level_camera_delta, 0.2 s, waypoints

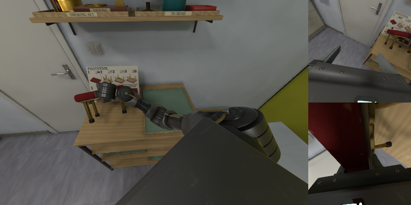R -340 437 499, -58 57 58, 22 80 -56, 50. L -574 223 -19, -39 59 71, 90 9 42, 110. Base. Head -41 46. Camera 1488, 0 72 69, 100 0 0

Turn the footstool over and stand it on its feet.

R498501487516498506490 L501499498500500500500 B500500500 E500500
